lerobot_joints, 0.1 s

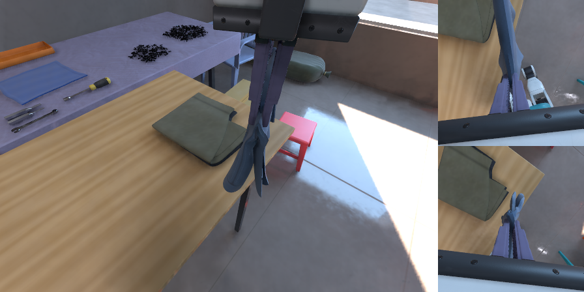R joints 115 8 -96 47 -70 105 54, 563 -91 310, 0 0 -100, -23 -97 0, 8. L joints 146 -1 -118 84 -29 79 51, 373 -47 311, 0 0 -100, -22 -98 0, 6. Torso joints 312. Base. Head 3 49. Camera 148 4 497, 65 3 -76, 5 -100 0
{"right_j1.pos": 114.9, "right_j2.pos": 7.7, "right_j3.pos": -95.9, "right_j4.pos": 46.8, "right_j5.pos": -70.1, "right_j6.pos": 105.1, "right_j7.pos": 53.6, "right_grip.pos": 6, "left_j1.pos": 146.2, "left_j2.pos": -1.4, "left_j3.pos": -118.2, "left_j4.pos": 83.6, "left_j5.pos": -29.4, "left_j6.pos": 79.1, "left_j7.pos": 50.9, "left_grip.pos": 5, "t1.pos": 311.6, "forward.pos": 0.0, "left.pos": 0.0, "turn_left.pos": 0.0, "pan.pos": 3.0, "tilt.pos": 49.3}

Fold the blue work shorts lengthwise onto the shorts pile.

{"right_j1.pos": 111.9, "right_j2.pos": 8.0, "right_j3.pos": -88.6, "right_j4.pos": 47.1, "right_j5.pos": -76.7, "right_j6.pos": 108.0, "right_j7.pos": 54.9, "right_grip.pos": 5, "left_j1.pos": 146.1, "left_j2.pos": -1.5, "left_j3.pos": -118.2, "left_j4.pos": 83.5, "left_j5.pos": -29.5, "left_j6.pos": 79.3, "left_j7.pos": 50.7, "left_grip.pos": 3, "t1.pos": 312.6, "forward.pos": 0.0, "left.pos": 0.0, "turn_left.pos": 0.0, "pan.pos": 3.1, "tilt.pos": 49.2}
